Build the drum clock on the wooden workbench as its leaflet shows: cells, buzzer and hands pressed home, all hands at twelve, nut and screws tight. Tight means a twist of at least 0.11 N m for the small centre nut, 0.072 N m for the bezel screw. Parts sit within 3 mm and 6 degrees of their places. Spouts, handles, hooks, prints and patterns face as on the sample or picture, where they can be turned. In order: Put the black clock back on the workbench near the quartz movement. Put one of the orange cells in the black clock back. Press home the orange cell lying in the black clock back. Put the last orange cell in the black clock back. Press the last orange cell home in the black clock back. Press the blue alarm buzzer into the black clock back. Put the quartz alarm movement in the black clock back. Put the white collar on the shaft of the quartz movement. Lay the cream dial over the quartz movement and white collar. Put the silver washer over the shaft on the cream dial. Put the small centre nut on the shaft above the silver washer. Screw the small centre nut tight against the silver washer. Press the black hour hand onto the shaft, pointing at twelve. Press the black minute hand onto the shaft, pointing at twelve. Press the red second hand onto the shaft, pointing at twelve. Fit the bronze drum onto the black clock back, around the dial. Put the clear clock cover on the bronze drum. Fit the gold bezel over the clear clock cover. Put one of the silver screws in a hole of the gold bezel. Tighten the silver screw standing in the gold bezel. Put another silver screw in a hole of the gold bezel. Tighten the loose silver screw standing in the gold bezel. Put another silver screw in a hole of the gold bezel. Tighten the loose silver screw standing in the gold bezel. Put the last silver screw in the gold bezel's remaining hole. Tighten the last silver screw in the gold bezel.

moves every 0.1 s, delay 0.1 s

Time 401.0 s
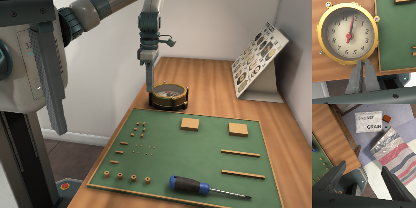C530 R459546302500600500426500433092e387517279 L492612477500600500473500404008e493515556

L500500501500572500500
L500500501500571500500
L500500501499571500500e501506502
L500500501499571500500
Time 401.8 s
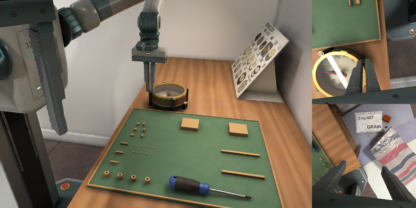C530 R459546302500600500426500433092e387517279 L492612477500600500405500531008e493519558

L499500501500572500500
L499500501499571500500e500503501
L499500501499571500500
L499500501499571500500
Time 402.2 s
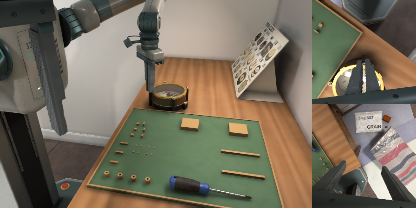C530 R459546302500600500426500433092e387517279 L492612477500600500456500590008e494521558

L499500501500571500500e502506500
L499500501500572500500
L499500501500572500500e502504500
L499500501500572500500
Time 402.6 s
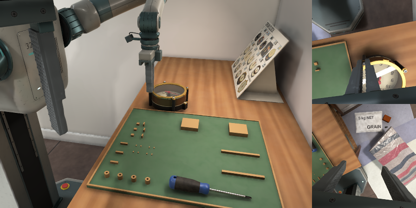C530 R459546302500600500426500433092e387517279 L492612477500600500534500594008e494522559

L499500501500568500500e502505500
L499500501500549500500
hold
hold
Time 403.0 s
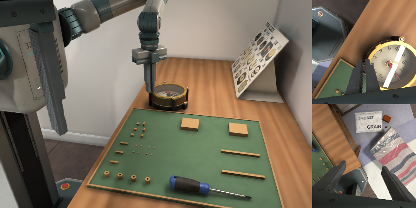C530 R459546302500600500426500433092e387517279 L492612477500600500589500545008e494524559

L499500501500503500500
hold
hold
hold
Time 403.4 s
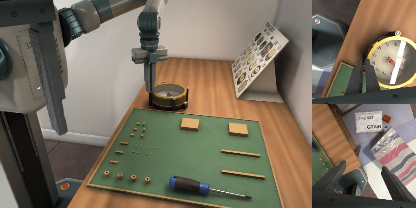C530 R459546302500600500426500433092e387517279 L492612477500600500593500537008e494524559

L499500501500478500510e500497499
L499500501500455500505
L500499501500438500500e499495499
L500499501500432500500
